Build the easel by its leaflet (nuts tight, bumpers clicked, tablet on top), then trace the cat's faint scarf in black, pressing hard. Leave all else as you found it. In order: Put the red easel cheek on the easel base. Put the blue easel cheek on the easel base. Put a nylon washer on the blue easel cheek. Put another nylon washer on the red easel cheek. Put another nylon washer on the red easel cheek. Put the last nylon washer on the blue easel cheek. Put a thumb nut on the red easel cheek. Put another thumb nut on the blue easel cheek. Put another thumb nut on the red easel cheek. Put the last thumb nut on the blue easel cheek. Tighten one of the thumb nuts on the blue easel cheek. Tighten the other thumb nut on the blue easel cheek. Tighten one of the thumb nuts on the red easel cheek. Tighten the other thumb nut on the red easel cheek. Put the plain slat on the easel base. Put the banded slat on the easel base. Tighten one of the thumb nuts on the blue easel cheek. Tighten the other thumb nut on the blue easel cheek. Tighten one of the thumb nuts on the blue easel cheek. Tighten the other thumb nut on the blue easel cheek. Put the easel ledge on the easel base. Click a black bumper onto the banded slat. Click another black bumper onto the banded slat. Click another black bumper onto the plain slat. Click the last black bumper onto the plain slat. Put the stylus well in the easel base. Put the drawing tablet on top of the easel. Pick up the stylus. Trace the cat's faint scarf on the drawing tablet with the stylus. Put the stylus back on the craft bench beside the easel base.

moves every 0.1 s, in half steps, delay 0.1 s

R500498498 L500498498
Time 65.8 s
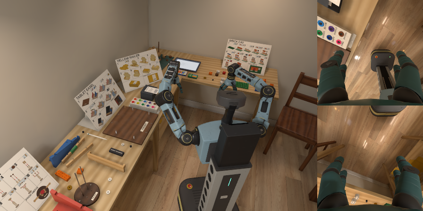C539 R644769621500600500401500487112t519434631i519566631m481566631r481434631e690727560 L533755604500600500599500513112t519566631i519434631m481434631r481566631e514718532

R500496498 L500496498
R500490498e498492502 L500490498e502492504
R500480498e498482502 L500480498e502482502
R500468498e498468502 L500468496e502468502
R500458498e498460502 L500458496e502460502
R500446498e496452502 L500448498e504452504
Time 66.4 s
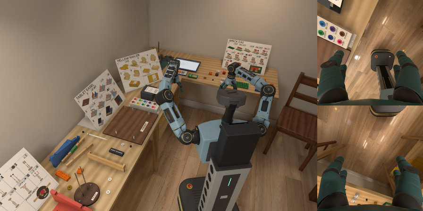C539 R644765621500600500401500487112t519434631i519566631m481566631r481434631e689723560 L533751604500600500599500513112t519566631i519434631m481434631r481566631e514714532

R500438498e496448502 L500438498e505448507
R500434498e494446501 L500434498e505446507
R500440496e496446502 L500438498e504446504
R500444496e498446502 L500444498e502446504
R500444498e498446502 L500444498e502446504
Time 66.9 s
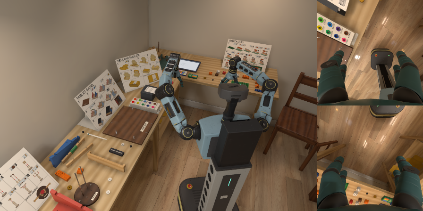C539 R644753621500600500401500487112t519434631i519566631m481566631r481434631e689711560 L533738604500600500599500513112t519566631i519434631m481434631r481566631e514702532

R500442498e496446502 L500442498e502446502
R500444498e496446502 L500444496e502446502
R500446498e498446502 L500446496e502448502
R500444498e498446502 L500444496e502448504
R500446498e498448502 L500446498e502448504
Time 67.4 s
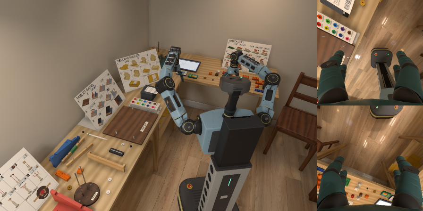C539 R644741621500600500401500487112t519434631i519566631m481566631r481434631e689700560 L533727604500600500599500513112t519566631i519434631m481434631r481566631e514691532

R500444496e498448502 L500444498e504448504
R500448496e498450502 L500448498e504448504
R500448498e498450502 L502448498e502450502
R500448498e498448502 L500448498e502448504
R500446498e498446502 L500446498e502448504
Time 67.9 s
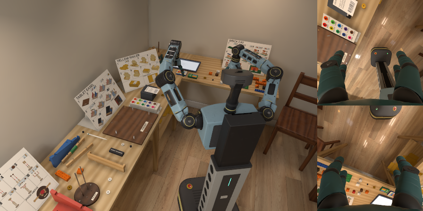C539 R644730621500600500401500487112t519434631i519566631m481566631r481434631e689688560 L533715604500600500599500513112t519566631i519434631m481434631r481566631e514679532

R500442498e496446502 L500442496e504446504
R500442498e496448502 L500442496e504448504
R500444496e496448502 L500446496e504448502
R500450496e498450502 L500450498e502450504
R500448498e498450502 L500448498e502450504
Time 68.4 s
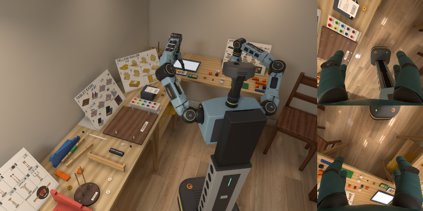C539 R644718621500600500401500487112t519434631i519566631m481566631r481434631e689677560 L533704604500600500599500513112t519566631i519434631m481434631r481566631e514668532

R500448498e498450504 L500448498e502450504
R500446498e498448502 L500446496e502448504
R500448496e498448502 L500448496e502448502
R500454496e500450502 L500454496e500450502
R500464496e500458502 L500464498e498458502
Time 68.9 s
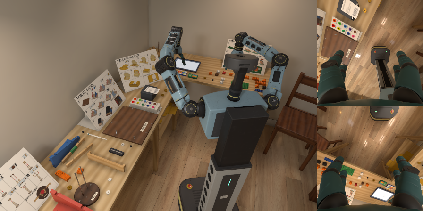C539 R644708621500600500401500487112t519434631i519566631m481566631r481434631e689668560 L533694604500600500599500513112t519566631i519434631m481434631r481566631e514659532

R502476498e500472504 L500478498e498472504
L500488498
hold
R500498498
hold
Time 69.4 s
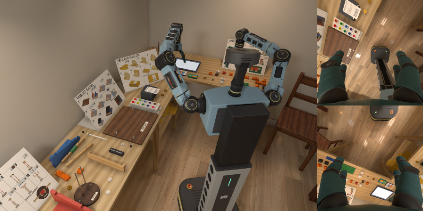C539 R644704621500600500401500487112t519434631i519566631m481566631r481434631e690662561 L533689604500600500599500513112t519566631i519434631m481434631r481566631e513653532

hold
R496518496500476500500t500508500i500492500m500492500r500508500 L518520484500504500500t500492500i500508500m500508500r500492500
R492538495500454500500t500512500i500488500m500488500r500512500 L535546471500506500500t500488500i500512500m500512500r500488500
R490552495500434500500t500511500i500489500m500489500r500511500 L554576457500512500500t500489500i500512500m500512500r500488500e463518484
R491552493500426500500t500511499i500490499m500490499r500510499 L567592448500516500500t500489500i500511500m500511500r500489500e461524488
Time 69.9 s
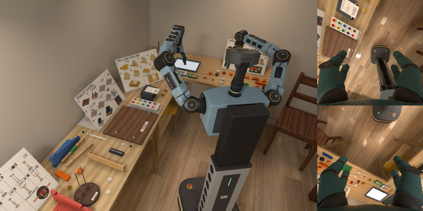C539 R643709621500600500406500467094t519445631i519556632m481556632r481444632e691665562 L537696601500600500600500510095t519555631i519444631m481444631r481556631e510654530

R491548493500424500500t500511500i500489500m500489500r500511500 L574602443500520500500t500489500i500511500m500511500r500489500e467524493
R491546493500424500500t500511500i500489500m500489500r500511500 L578608439500522498500t500489500i500511500m500511500r500489500e476520498
R492544495500424500500t500512500i500488500m500488500r500512500 L580610438500522498500t500489500i500511500m500511500r500489500e486516503
R492544495500424500500t500512500i500489500m500489500r500511500 L580610438500522498500t500489500i500511500m500511500r500489500e495516512
R492546495500424500500t500505500i500489500m500489500r500511500 L574604441500520498500t500490500i500511500m500511500r500489500e502514518
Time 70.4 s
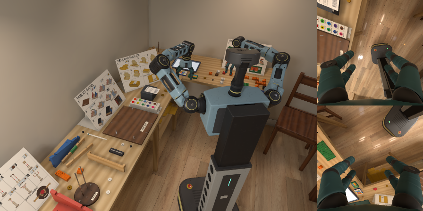C539 R641718620500600500433500425065t519461631i519542631m481542631r481458631e692669563 L552716590499600501600501496066t519540631i519458631m481458631r481542631e506657529

R490548495500424500500t500505500i500495500m500495500r500505500 L566592446500516498500t500496499i500506499m500506499r500494499e508512521
R490552495502424502500i500495500m500495500r500505500 L544560462t500485497i500523495m500523495r500477495
R491554493502428502500t500508499i500491499m500491499r500509499e503522508 Lt500495499i500507499m500507499r500493499
R492540495502450500500t500501500i500499500m500499500r500501500 L507508493498502498500t500501501i500499501m500499501r500501501
R494520495500474500500i500500499m500500499r500500499 Li500492502m500492502r500508502
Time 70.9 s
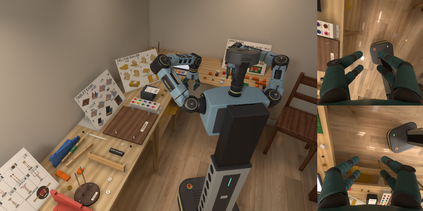C539 R639730620500600500486500401044t519470631i519530631m481530631r481470631e694674565 L562731582500600501599501487038t519528630i519474630m481474630r481526630e507659532

Ri500502500m500502500r500498500
Lt500502500
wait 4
R500498496 L500498496
R501498494
hold
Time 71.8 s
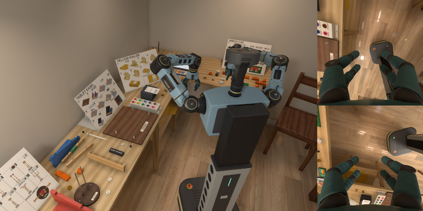C539 R639731619500600500489500401048t519468631i519532631m481532631r481468631e694674565 L562731582500600500599500487048t519532631i519468631m481468631r481532631e506659532

hold
hold
hold
B501503504
B503508511
B505514519
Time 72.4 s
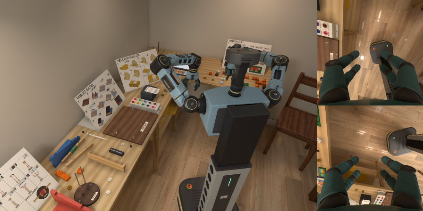C539 R638731619500600500490500401048t519468631i519532631m481532631r481468631e693674565 L562731582500600500599500488048t519532631i519468631m481468631r481532631e506659532

B506519527
B508525535
B510531543
B511537550
B512541557
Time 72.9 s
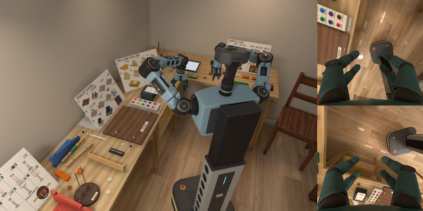C539 R609731624500600500501500400048t519468631i519532631m481532631r481468631e673674576 L538731578500600500600500499048t519532631i519468631m481468631r481532631e490659523

B513545563
B515549568
B515554573
B516557578
B516560582
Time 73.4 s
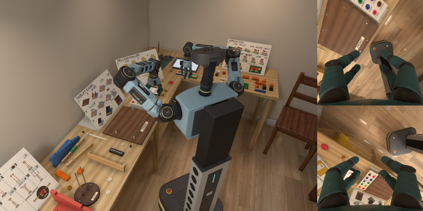C539 R543731622500600500528500404048t519468631i519532631m481532631r481468631e614674593 L486731558500600500597500526048t519532631i519468631m481468631r481532631e453659490

B517561585
B517563587
B517564588
B517565588
B517565588
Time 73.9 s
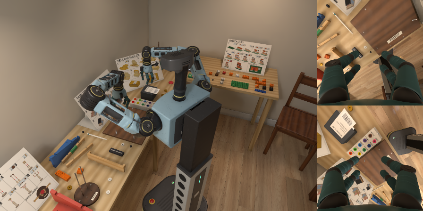C539 R470731597500600500556500417048t519468631i519532631m481532631r481468631e547674591 L436731520500600500584500554048t519532631i519468631m481468631r481532631e425659445

B518564588
B517563587
B517561584
B516559580
B516556576
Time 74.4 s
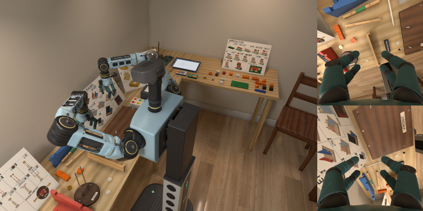C539 R414731557500600500576500435048t519468631i519532631m481532631r481468631e496674575 L402731473500600500566500575048t519532631i519468631m481468631r481532631e414659404

L504498498 B514552572
B514548567
L504498500500500502500 B513544561
B512539554
B510534547
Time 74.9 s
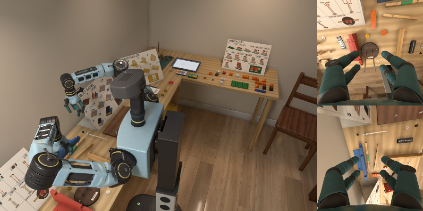C539 R376730511500600500589500455048t519468631i519532631m481532631r481468631e449674547 L385731426500600500546500589048t519532631i519468631m481468631r481532631e412659360

B509529540
B508524533
B506518525
B504512517
hold
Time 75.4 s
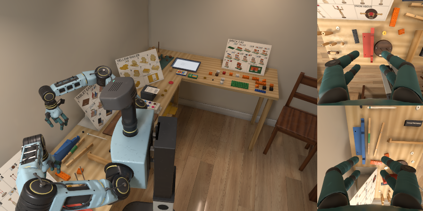C539 R361730484500600500594500467048t519468631i519532631m481532631r481468631e427674527 L380731401500600500535500594048t519532631i519468631m481468631r481532631e416659337

hold
hold
hold
hold
hold
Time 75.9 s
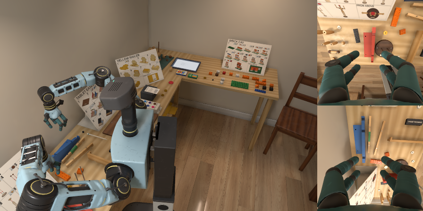C539 R361731483500600500595500467048t519468631i519532631m481532631r481468631e426674525 L380731401499600500535500594048t519532631i519468631m481468631r481532631e417659335

hold
hold
hold
L506532505498500496500
L509570507495500489500
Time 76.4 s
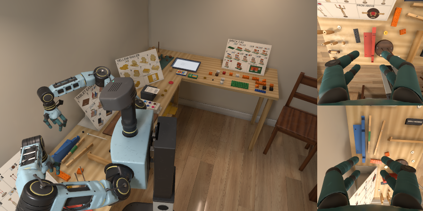C539 R361730483500600500595500467048t519468631i519532631m481532631r481468631e426674525 L380731400500600500535500594048t519532631i519468631m481468631r481532631e417659335

L513614511492500479500
L515636513491500473500e436554554
L517648516491500471500e430580554
L517648516491500473500e435594552
L515632512494500479500e448592541
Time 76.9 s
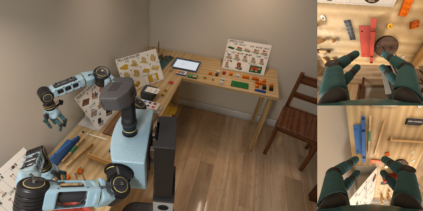C539 R361731483500600500595500467048t519468631i519532631m481532631r481468631e425674525 L383759403518598493535501594048t519532631i519468631m481468631r481532631e404672345

L511608507497500488500e465576527
L508568503e481550514
hold
L502508498500500500500
hold
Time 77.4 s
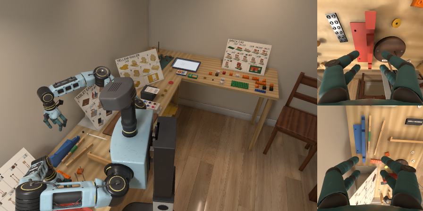C539 R361730483500600500595500467048t519468631i519532631m481532631r481468631e426674525 L385773404524597491535500594048t519532631i519468631m481468631r481532631e399682348

hold
hold
L502526500t500495500i500505500m500505500r500495500
L502552500e489542507
L504574500t500495500i500505500m500505500r500495500e487560507
L502578500t500495500i500505500m500505500r500495500
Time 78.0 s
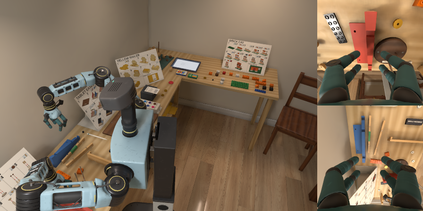C539 R361730483500600500595500467048t519468631i519532631m481532631r481468631e426674525 L385779404525596491535500594040t519528631i519472631m481472631r481528631e398687349

L502568498t500495500i500506500m500506500r500494500
L502554498t500495500i500506500m500506500r500494500
L504532498t500495500i500506500m500506500r500494500
Lt500495500i500506500m500506500r500494500
Lt500495500i500506500m500506500r500494500
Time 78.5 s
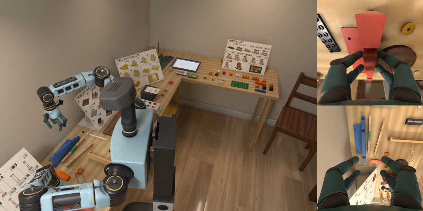C539 R361731483500600500595500467048t519468631i519532631m481532631r481468631e426674525 L385791404525596491535500594025t519521631i519480631m481480631r481520631e397695351

Lt500495500i500506500m500506500r500494500
Lt500495500i500506500m500506500r500494500
L502498500t500495500i500501500m500501500r500499500
Lt500494498i500510496m500510496r500490496
Lt500483492i500527486m500527486r500473486
Lt500474484i500540472m500540472r500461473
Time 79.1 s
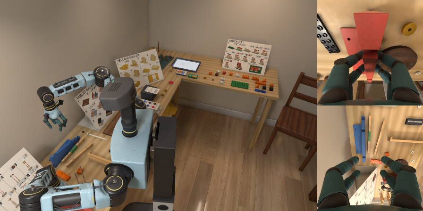C539 R361731483500600500595500467048t519468631i519532631m481532631r481468631e426674525 L385791404525597491535500594012t519514631i519485631m481485631r481514631e397695351

Lt500472482i500543468m500543468r500458469
Lt500473483
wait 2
R496524502 L501470490
R490550503 L498442476
R479584506 L495420443
R475602506e473542487 L493418411e537468407
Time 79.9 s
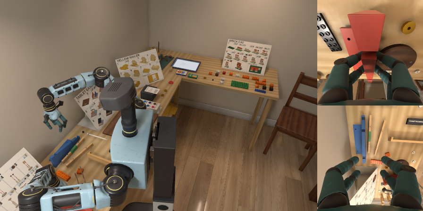C539 R359736484500600500595500467048t519468631i519532631m481532631r481468631e424678525 L384786402524597491535500594011t519513630i519486631m481486631r481513631e398690346

R471616507e470548483 L490428393
R471622507500502502500e470548479 L490444395
R473620507 L495464427
R477614508
R483598506
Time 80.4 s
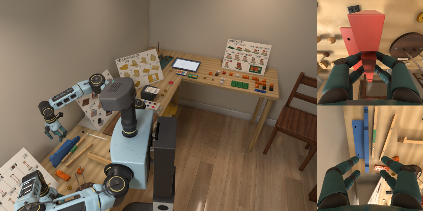C539 R353760485501600500594499467048t519468631i519532631m481532631r481468631e418688521 L383774383524597492535499594011t519513630i519486631m481486631r481513631e407686330

R491580505
R498550504 L502498500
R500524500
R502506500
Lt500474485
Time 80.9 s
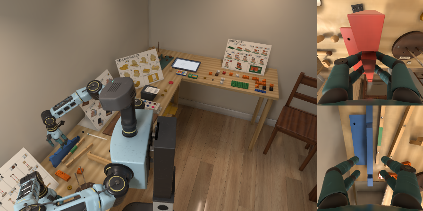C539 R351773486500600500594500466048t519468631i519532631m481532631r481468631e416694519 L382773383524597491535500594011t519513630i519486631m481486631r481513631e407686330

hold
hold
R502524500t500505500i500495500m500495500r500505500
R502550500
R504574500t500505500i500495500m500495500r500505500e488536481
